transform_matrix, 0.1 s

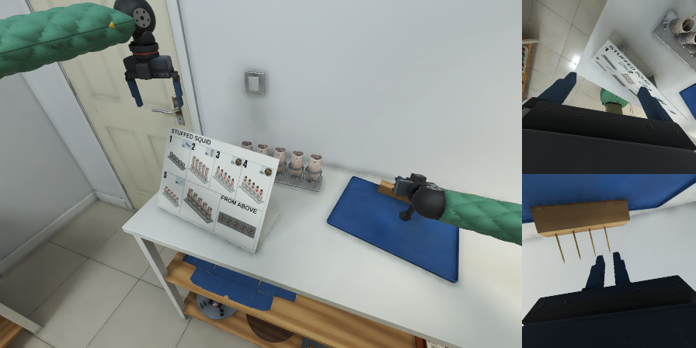R 758 -503 111, 89 -23 -39, 26 97 0, 17. L 806 297 374, 0 0 -100, 0 -100 0, 110. Base. Camera 148 -2 637, 77 0 -63, 0 -100 0
right matrix: -0.381 0.255 0.889 0.758 0.101 0.967 -0.234 -0.503 -0.919 0.000 -0.394 0.111; gripper: 0.017
left matrix: 1.000 0.000 -0.002 0.806 0.000 -1.000 0.002 0.297 -0.002 -0.002 -1.000 0.374; gripper: 0.110
base: 0.000 0.000 0.000

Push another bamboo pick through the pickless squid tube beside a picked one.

right matrix: -0.380 0.255 0.889 0.766 0.101 0.967 -0.234 -0.504 -0.919 0.001 -0.393 0.106
left matrix: 1.000 0.000 -0.001 0.805 0.000 -1.000 0.001 0.297 -0.001 -0.001 -1.000 0.375
